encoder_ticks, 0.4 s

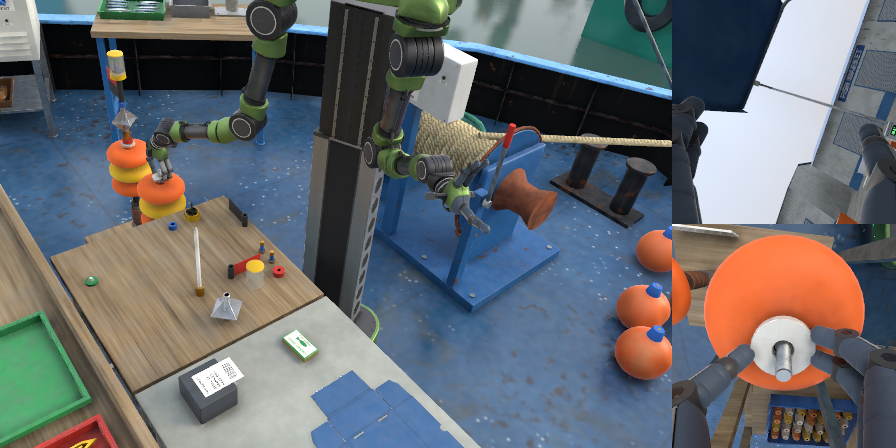R joints 85 6 69 -21 -37 -148, 101 -683 858, 1 -1 -100, 25 97 -1, 47, tips 0 -34 145, 12 30 146, -12 29 146. L joints 44 -20 141 1 -35 -1, 402 523 1431, 59 55 59, 43 40 -81, 126, tips 0 75 145, 12 -74 147, -12 -74 147. Torso joints 838. Base. Camera 1544 608 2178, -73 -28 -63, -42 90 10
3011,2112,2828,1813,1625,369,47,0,-34,145,12,30,146,-12,29,146,2543,1818,3652,2057,1651,2040,126,0,75,145,12,-74,147,-12,-74,147,838,0,0,2048

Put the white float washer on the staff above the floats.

3013,2113,2824,1813,1628,367,32,0,-18,142,12,16,143,-12,16,143,2543,1817,3652,2056,1651,2041,126,0,75,145,12,-74,147,-12,-74,147,838,0,0,2048
